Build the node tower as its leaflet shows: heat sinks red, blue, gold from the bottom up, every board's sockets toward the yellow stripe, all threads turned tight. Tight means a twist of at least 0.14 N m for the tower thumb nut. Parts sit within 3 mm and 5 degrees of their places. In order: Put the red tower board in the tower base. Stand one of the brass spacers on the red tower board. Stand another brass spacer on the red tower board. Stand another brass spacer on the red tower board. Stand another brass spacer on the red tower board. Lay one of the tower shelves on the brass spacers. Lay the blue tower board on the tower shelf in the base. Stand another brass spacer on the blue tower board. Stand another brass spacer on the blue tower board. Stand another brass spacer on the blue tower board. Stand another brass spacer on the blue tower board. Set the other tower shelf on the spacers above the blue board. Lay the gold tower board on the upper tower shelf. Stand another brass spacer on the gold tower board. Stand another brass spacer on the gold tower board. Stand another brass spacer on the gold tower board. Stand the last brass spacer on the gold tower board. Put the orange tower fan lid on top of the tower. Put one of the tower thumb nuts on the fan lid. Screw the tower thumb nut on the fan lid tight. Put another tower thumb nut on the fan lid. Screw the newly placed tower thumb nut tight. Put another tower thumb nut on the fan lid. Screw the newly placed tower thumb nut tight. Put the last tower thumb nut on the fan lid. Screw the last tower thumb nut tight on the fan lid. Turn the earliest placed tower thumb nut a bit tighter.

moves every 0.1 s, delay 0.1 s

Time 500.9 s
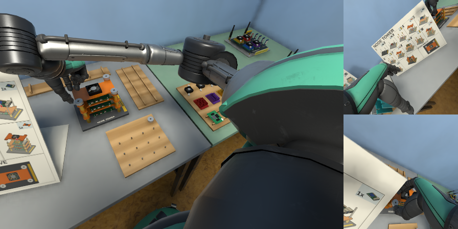C551 R439582329500600502480498598032t515524624i524570626m506570626r490540565l478539559e522552336 L376566221500600500530500404096t515512623i521394624m504394625r487393622l472396602e428510128 E454546

R500500500500499500500
R500500500500497500500
R501500500500493500500
R501500500500489500500
R500499500500485500500
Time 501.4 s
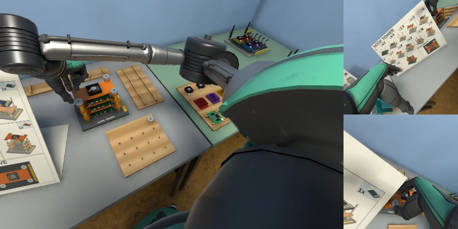C551 R439582329500600502475498597032t515524624i524570626m506570626r490540566l478539559e523552336 L376566221501600500530500404096t515512623i521394624m504394625r487393622l472396602e428510128 E454546

R500499500500483500500m500499500
R500499499500482500500
R500500499500482500500e518493505
R500500500500482501500
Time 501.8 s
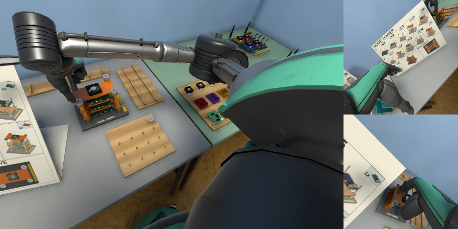C551 R439582329500600502453498588031t515524624i524570626m506570626r490540566l478539559e529551338 L376566221500600500530500404096t515512623i521394624m504394625r487393622l472396602e428510128 E454546

R500500500499482501500
R501500500499482500500
R500499500500482500500
R500499500500482500500
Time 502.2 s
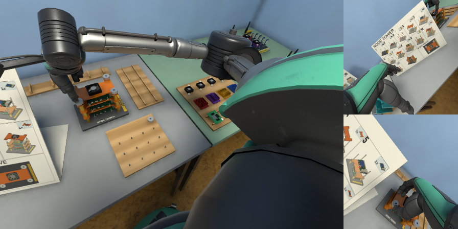C551 R439582329499600501431499572031t515524624i524570626m506570625r490540566l478539559e537549339 L376566221501600500530500404096t515512623i521394624m504394625r487393622l472396602e428510128 E454546

R500500500500482500500
R500500500500481500500
R500500500500481500500
R500500500500482501500
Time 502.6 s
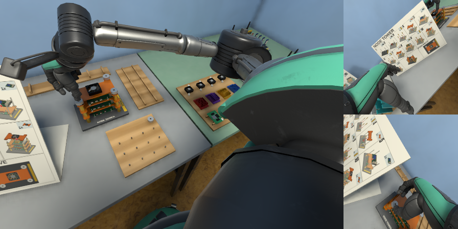C551 R439582329499600501414499550031t515524624i524570626m506570625r490540566l478539559e542548339 L376566221500600500530500404096t515512623i521394624m504394625r487393622l472396602e428510128 E454546

R500500499499482501500
R500500500499482500500
R500500500500482500500
R500501499500483500500
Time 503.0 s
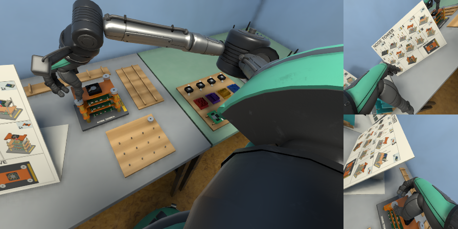C551 R439582329498600500403498525031t515524624i524570626m506570625r490540566l478539559e546547339 L376566221500600500530500404096t515512623i521394624m504394625r487393622l472396602e428510128 E454546

R501501500500484500500
R501502500500487500500
R500504500500492500500
R500504499500496500500
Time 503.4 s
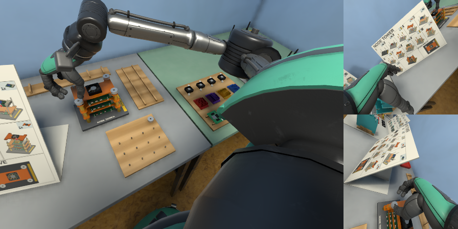C551 R439583329498600500400498503031t515524624i524570626m506570625r490540566l478539559e547547339 L376566221500600500530500404096t515512623i521394624m504394625r487393622l472396602e428510128 E454546

hold
hold
hold
R503502503
R506505505
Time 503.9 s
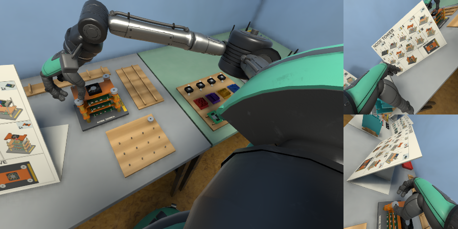C551 R439584328498600500400498499031t515524624i524570626m506570625r490540566l478539559e547548339 L376566221500600500530500404096t515512623i521394624m504394625r487393622l472396602e428510128 E454546

R506508504
R503510501e504499500
R501511500
R500510500
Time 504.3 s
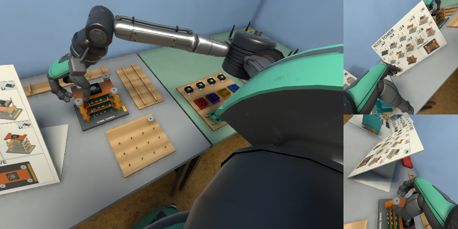C551 R441587330498600500400498499031t515524624i524570626m506570625r490540566l478539559e550548339 L376566221500600500530500404096t515512623i521394624m504394625r487393622l472396602e428510128 E454546

hold
hold
hold
R500500500t500505500i500494500m500494500
R500501501t500511500i500488500m500489500
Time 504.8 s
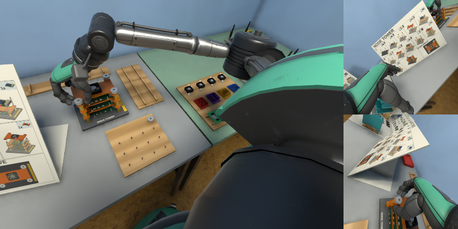C551 R441589330498600500400498499031t515524624i524570626m506570625r490540566l478539559e550548339 L376566221500600500530500404096t515512623i521394624m504394625r487393622l472396602e428510128 E454546

R500501501500501500500t500505499i499497499m500497499
R500501500t501516496i498492498m500493497r500501498l501500498
R500501500t500499500i499498500m500499500r500500501l501500500
R500501500t501511497i499491498m500493498r500500499l501500499
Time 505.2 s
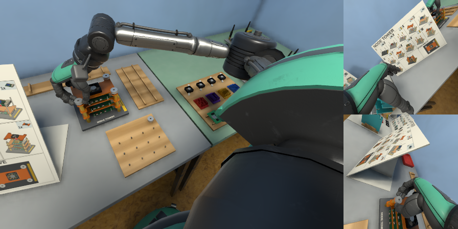C551 R441590330498600500400498500016t515531624i523563625m506562624r490540565l478539559e550548339 L376566221500600500530500404096t515512623i521394624m504394625r487393622l472396602e428510128 E454546

Rt503523491i498486495m499488495r500500497l500501498
R500502500500502500500t504532486i498482493m499485493r500500497l500500497
R500501499500510500500t504530487i498484494m499487494r500500497l501500498
R500501499500519500500r500500497l501501498
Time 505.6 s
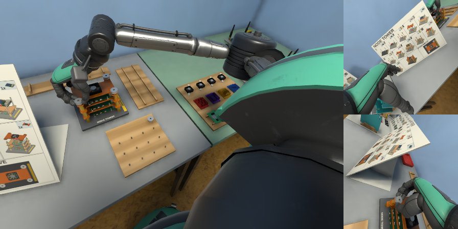C551 R441590330498600500400498503012t514533623i525560625m505559624r490540563l479540556e550548339 L376566221500600500530500404096t515512623i521394624m504394625r487393622l472396602e428510128 E454546

R499501499500523500500t505527489i496486495m500488495l501501498
R499501499500523500500t507524490i496488495m501489495r500500497l500500498
R499501500500516500500t508522491i497489496m501490495r500501497l500500498
Rt510520493i498491497m500490496l500500498
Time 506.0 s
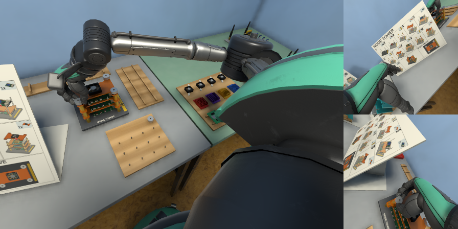C551 R441590330498600500406498533012t510533623i524559625m506560625r490540559l479540554e549550338 L376566221500600500530500404096t515512623i521394624m504394625r487393622l472396602e428510128 E454546

Rt511519494i498492498m499490496r500501498l500501498
Rm499491496
R500501500500502500500t511518494i498493497r500501498l500501499
R500501499500510500500
R499501499500520500500t512517494i499493497r499501499
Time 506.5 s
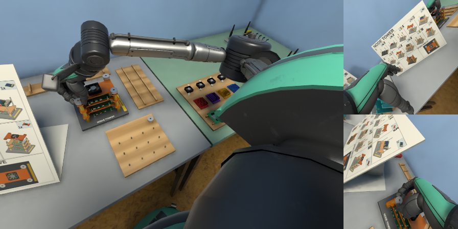C551 R441590330498600501407498536013t511532623i523559625m507560625r490541557l478541551e548550338 L376566221500600500530500404096t515512623i521394624m504394625r487393622l472396602e428510128 E454546

R499501499499525500500t512520493i499492497r499501499
R499501499499524500500t511523492i498491497m499489495
R499500499500515500500t505524491i498491497m499487494r500501500
Rt506525491
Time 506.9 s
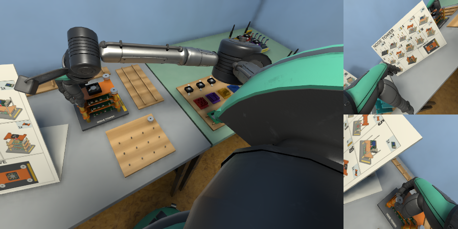C551 R441590329498600500422498563012t516532623i524558624m506561625r490543556l478542551e543553338 L376566221500600500530500404096t515512623i521394624m504394625r487393622l472396602e428510128 E454546

Rt507524491
Rt508523491
R499500500500503499500t507522492i498492497e496497501
R499501500500517499500t507521492i498493497m499488494e485501499
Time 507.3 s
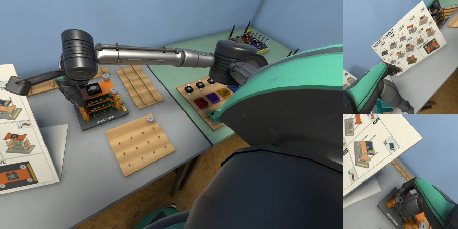C551 R440590329498600501425498566012t515532624i524557624m506561625r490543556l478542551e541553338 L376566221500600500530500404096t515512623i521394624m504394625r487393622l472396602e428510128 E454546

R499501500500532500500t507521493m499488495
R499501501500539500500t508520493i498494498
R501501501500538499500t501518493i499494498m500485493
R503501501500524499500t496516494i499494498m501488495
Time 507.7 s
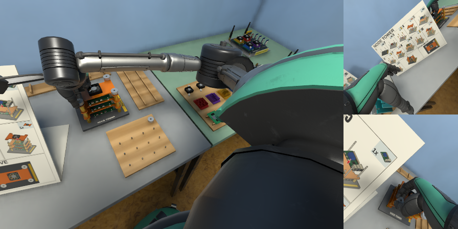C551 R440591330499600501455499589005t522538622i523554623m505561625r490543556l478542551e532556337 L376566221500600500530500405096t515512623i521394624m504394625r487393622l472396602e428510128 E454546

Rt494511496
R504501500500502500500t495511496i499496499
R504501500t495510496i499497499m499488496
Rt495509496i500498499m498489496
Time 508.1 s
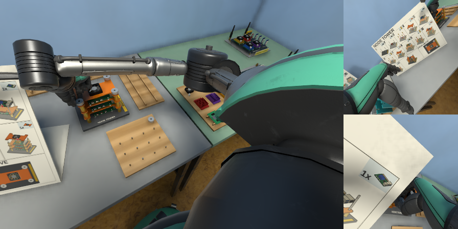C551 R439591330499600502475498597002t522540622i523553623m507562625r490543556l478542551e526558335 L376566221501600500530500404096t515512623i521394624m504394625r487393622l472396602e428510128 E454546

Rt496506498m499492497
R504500500t499502499i500499500m500497499
R504499500t500499500i500501500m501500500
R502497500t500499500m501501500
R502496500t499498500i500502500m500501500
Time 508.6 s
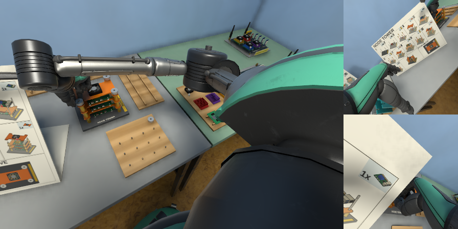C551 R439590329499600502475498597005t523539622i523554624m507564626r490543556l478542551e525557335 L376566221501600500530500404096t515512623i521394624m504394625r487393622l472396602e428510128 E454546

R502493500t499498500i500502500m500501499
R501492500t498493501i499508500m500504499r500499501l500499501e499494503
R501491500t495487502i500513501m499507500r500500503l500498504
R500491500t494489502i500512501m499505500r500499504l500499503
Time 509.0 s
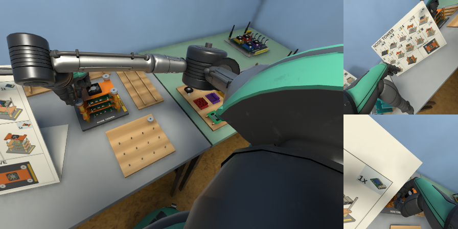C551 R439588329499600502475498597014t522534623i523560624m507567625r490542557l478541552e525556335 L376566221500600500530500405096t515512623i521394624m504394625r487393622l472396602e428510128 E454546

R499490500t495493501m499502500r500497504l501499505
R500491500r500497504
R501491500t498498500r500498504l501499504
R500491500r500500502l500500502
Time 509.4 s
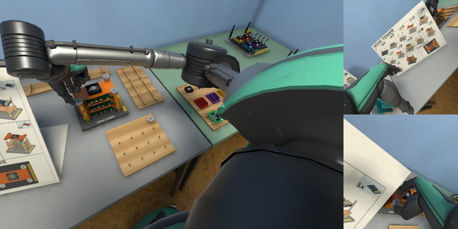C551 R440584330499600502475498597030t516525624i523570625m506570625r490539562l479539557e524554336 L376566221500600500530500404096t515512623i521394624m504394625r487393622l472396602e428510128 E454546

R500494500r500500502l500500502
hold
Rr500500502
Rr500501501
Rr500501501
R503500500500498500500
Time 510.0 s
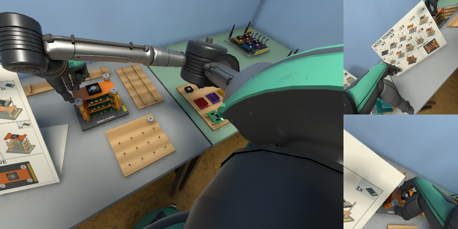C551 R439582330499600501475498597031t515524624i523570625m506570625r490540565l478539560e524554336 L376566221500600500530500404096t515512623i521394624m504394625r487393622l472396602e428510128 E454546

R507500500500495500500
R514500501500491500500
R520499503500488500500
R524500503500485500500
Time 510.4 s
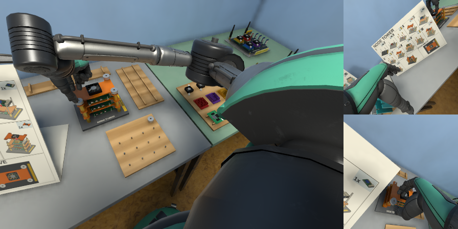C551 R443582330499600502468498595031t515524624i523570625m506570625r490540566l478539560e529553337 L376566221501600500530500404096t515512623i521394624m504394625r487393622l472396602e428510128 E454546

R526500503500483500500
R528500503500482500500
R528501503500482500500
R528503503500482500500
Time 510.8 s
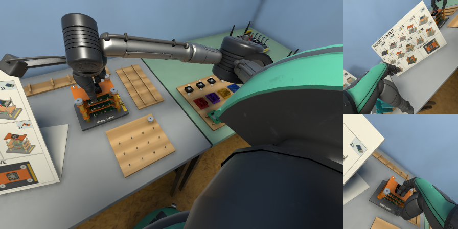C551 R453582331499600501446498584031t515524624i523570625m506570625r490540566l478539560e547551338 L376566221501600500530500404096t515512623i521394624m504394625r487393622l472396602e428510128 E454546

R528505503500482500500
R528508503500482500500
R527510503500482500500
R527514503500482500500
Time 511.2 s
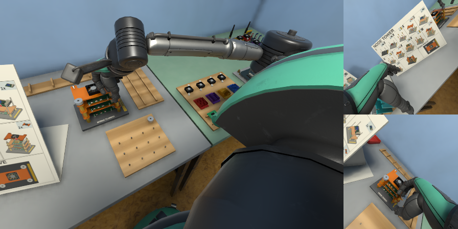C551 R465584332498600501426498567031t515524624i523570625m506570625r490540566l478539560e568544334 L376566221501600500530500404096t515512623i521394624m504394625r487393622l472396602e428510128 E454546

R528517503500482500500
R528520503499482500500
R527521503499482500500
R527522503500482500500
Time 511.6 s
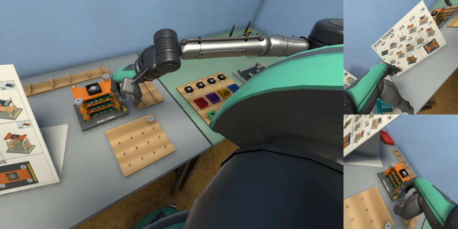C551 R477591333498600501411498545031t515524624i523570625m506570625r490540566l478539560e585532326 L376566221501600500530500404096t515512623i521394624m504394625r487393622l472396602e428510128 E454546

R527522503500482500500
R525522503500484500500
R520520502500487500500
R512517501500492500500
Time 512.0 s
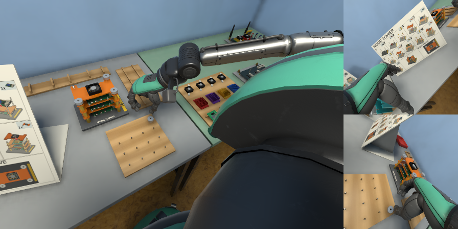C551 R488601335497600500402498521031t515524624i523570625m506570625r490540566l478539560e592524319 L376566221500600500530500404096t515512623i521394624m504394625r487393622l472396602e428510128 E454546

R504514501
R501508500
hold
hold
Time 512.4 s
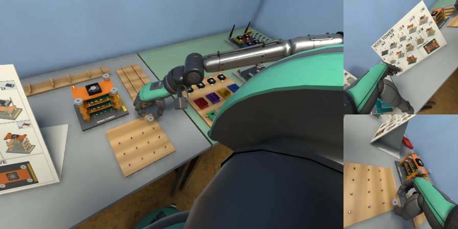C551 R492607335497600500401497514031t515524624i523570625m506570625r490540566l478539560e592523319 L376566221500600500530500404096t515512623i521394624m504394625r487393622l472396602e428510128 E454546

hold
hold
R500503500
R500507501499500500500
R501512501
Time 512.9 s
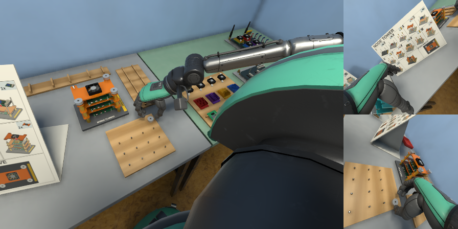C551 R492608335497600500401497514031t515524624i523570625m506570625r490540566l478539560e592523319 L376566221500600500530500404096t515512623i521394624m504394625r487393622l472396602e428510128 E454546

R502515501499500500500
R501513500
R500509500
hold
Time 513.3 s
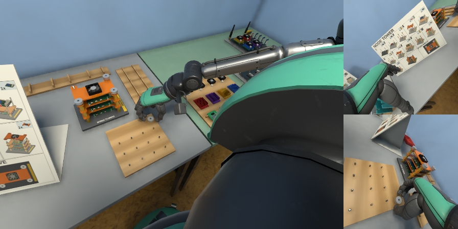C551 R492613335497600498401498514031t515524624i523570625m506570625r490540566l478539560e591526321 L376566221500600500530500404096t515512623i521394624m504394625r487393622l472396602e428510128 E454546

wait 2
Rt500502500i500499500m500497500
Rt500504500i500497500m500495500
Rm500495500
Rt500504500i500497500m500495500
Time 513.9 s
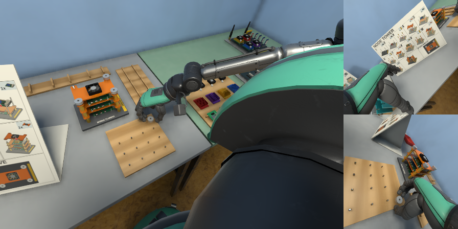C551 R492613335497600498401498514029t515525624i523569625m506568625r490540566l478539560e591526321 L376566221500600500530500404096t515512623i521394624m504394625r487393622l472396602e428510128 E454546

Rt500503500i500497500m500495500
Rt500504500m500495500
Rt500504500i500497500m500495500
Rt500504500i500497501m500495500
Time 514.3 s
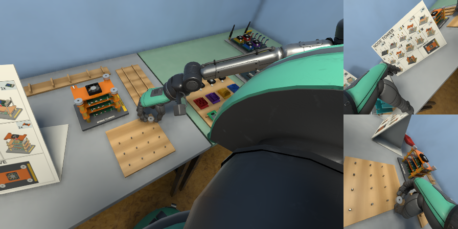C551 R492613335497600498401498514020t515528624i523565625m506562625r490540566l478539560e591526321 L376566221500600500530500404096t515512623i521394624m504394625r487393622l472396602e428510128 E454546

Rt500499500i500497501m500500499
Ri500496500m500501499
Ri500494500
Ri500494500
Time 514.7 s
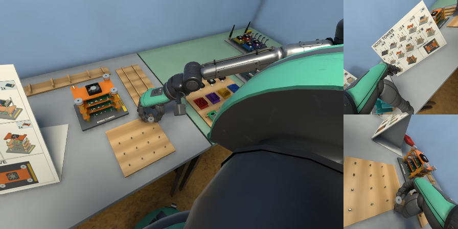C551 R492613335497600498401498514017t515528624i523561626m506560625r490540566l478539560e591526321 L376566221500600500530500404096t515512623i521394624m504394625r487393622l472396602e428510128 E454546

Rt500505499i500498499m500499500
Rt501511498i499498498m500497499r500500498l500500498
Rt501514496i499497497m500495498r500500497l501500497
Rt502512497i499495498r500500497
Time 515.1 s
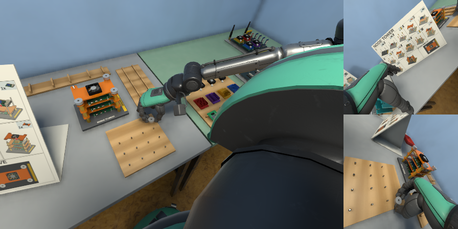C551 R492613335497600498401498514016t515529624i524560626m506560625r490540565l478539559e591526321 L376566221500600500530500404096t515512623i521394624m504394625r487393622l472396602e428510128 E454546

Ri499492498m500496499r500500497l501501497
Rt501507498i499492498r500500497
Rt501506499i499493498m499497499r500500497l500500498
Ri499494498r500500497l500500498
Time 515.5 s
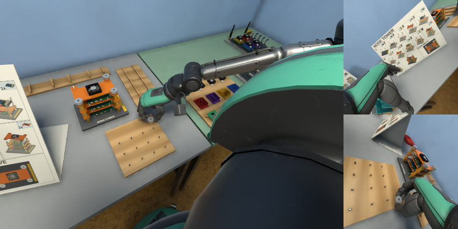C551 R492614335497600498401498514014t515531624i524561626m507559625r490540561l479540555e591526321 L376566221500600500530500404096t515512623i521394624m504394625r487393622l472396602e428510128 E454546

R500499500m500498499l500500498
R500494500r500501498l500501498
R499486501500499500500
R495475502500496500500
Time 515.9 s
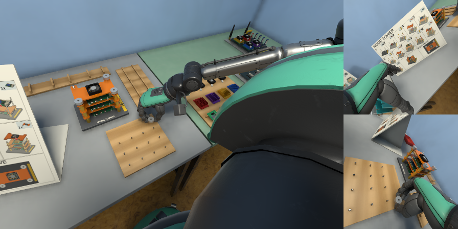C551 R492613335497600498401498514014t515530624i524560625m506558624r490540558l479540553e591526321 L376566221500600500530500404096t515512623i521394624m504394625r487393622l472396602e428510128 E454546

R489468502500492500500t502508498r499501499l500501499
R482465503500487500500
R477465504500483500500
R475467504499481500500r500501499
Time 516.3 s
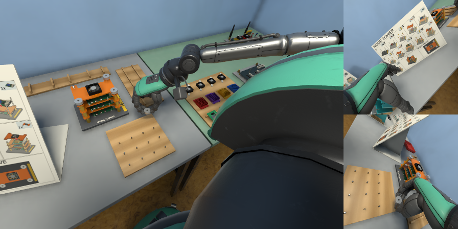C551 R488600336498600499400498503014t515530624i524560625m506558624r490541557l478542552e590525321 L376566221500600500530500404096t515512623i521394624m504394625r487393622l472396602e428510128 E454546

R475469504499481500500
R475474504500481501500
R475479505500481501500t502509497e470520519
R475484505500481500500r500501499
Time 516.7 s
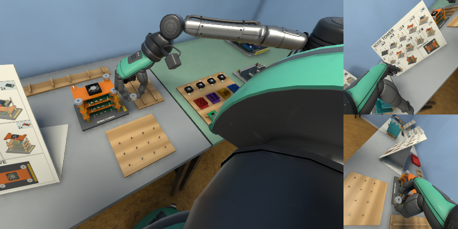C551 R477587338498600498403497475014t515530624i524560625m506558624r490542557l478542552e582535328 L376566221500600500530500404096t515512623i521394624m504394625r487393622l472396602e428510128 E454546

R475487505500481500500t502510497i498493498m500497499
R475492504500481500500t502511498l500500499
R475494504500481500500
R476496504500482500500
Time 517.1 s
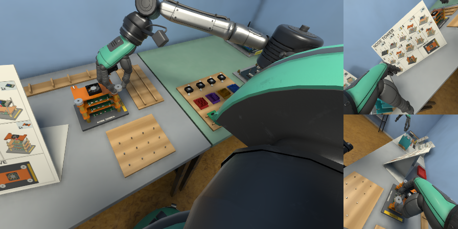C551 R466582340498600497415497448014t515531624i524561626m507558624r490543556l478542551e566543335 L376566221500600500530500405096t515512623i521394624m504394625r487393622l472396602e428510128 E454546

R476498505500482500500
R475499505500481501500
R475500504500481501500
R475500504501481500500
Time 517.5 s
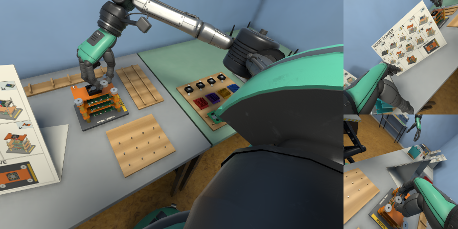C551 R456581342498600496433496426014t516531624i524561626m507558624r490543556l478542551e548547339 L376566221500600500530500404096t515512623i521394624m504394625r487393622l472396602e428510128 E454546

R475500504501481500500
R475499504501481500500
R475500504500481500500
R475500504500482500500t501509497
